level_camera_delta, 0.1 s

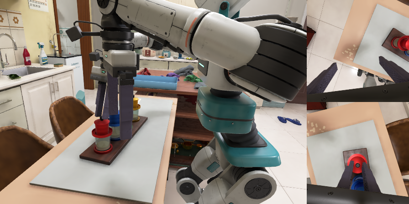R -174 274 640, -14 97 -22, -83 0 55, 25. L -75 194 423, 0 100 0, -37 0 93, 128. Base. Camera 439, 1 32 95, 100 -4 0

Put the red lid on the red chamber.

R504484504501500500500 L500500500 B500500500
